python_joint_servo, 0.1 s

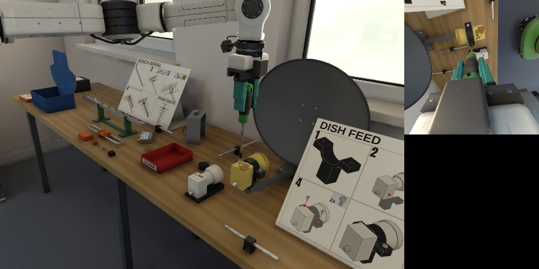R joints 14 89 79 50 -82 -97 36, 806 -428 304, 0 0 -100, -99 16 0, 33. Torso joints 391. Base. Camera 169 -772 526, 74 55 -39, 61 -79 2
arm.servo_j([0.238, 1.549, 1.384, 0.872, -1.434, -1.697, 0.630])
arm.gripper.move(0.033)
torso.move(0.391)
base.move(0.000, 0.000, 0.000)

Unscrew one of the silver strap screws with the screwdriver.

arm.servo_j([0.238, 1.554, 1.397, 0.869, -1.447, -1.690, 1.163])
arm.gripper.move(0.000)
